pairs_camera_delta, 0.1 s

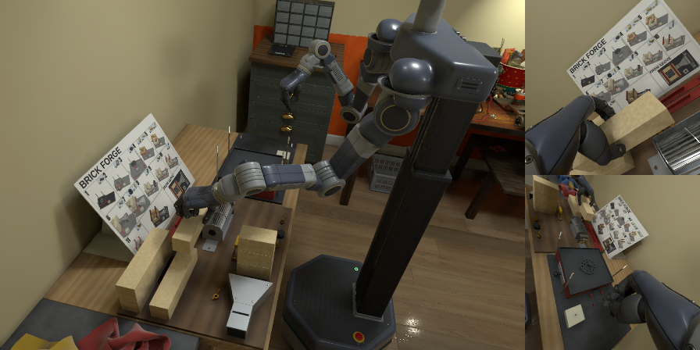R 104 -269 1352, -8 80 59, -88 23 -42, 0, tips 15 53 120, 24 48 124, 5 39 118, -10 43 56, -22 42 51. L -192 116 976, -28 75 60, 94 34 2, 44, tips 15 -17 125, 23 -75 125, 6 -75 125, -10 -41 57, -21 -41 52. Base. Camera 832, 8 -80 -59

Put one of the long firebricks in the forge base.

R: position x=+0 y=+0 z=+0 rotation rx=+0.0 ry=+0.0 rz=+0.0 thumb thumb_x=+6 thumb_y=+28 thumb_z=-20 index index_x=-7 index_y=-21 index_z=-11 middle middle_x=-1 middle_y=-8 middle_z=-6 ring ring_x=+0 ring_y=+0 ring_z=+0 little little_x=+0 little_y=+0 little_z=+0 | L: position x=+13 y=-38 z=+34 rotation rx=-0.1 ry=+0.5 rz=+0.3 grip=-15 thumb thumb_x=+5 thumb_y=-47 thumb_z=-18 index index_x=-3 index_y=+25 index_z=-7 middle middle_x=-1 middle_y=+22 middle_z=-8 ring ring_x=-1 ring_y=-1 ring_z=-1 little little_x=+0 little_y=+0 little_z=+0 | base forward=+0 left=+0 turn_left=+0.0
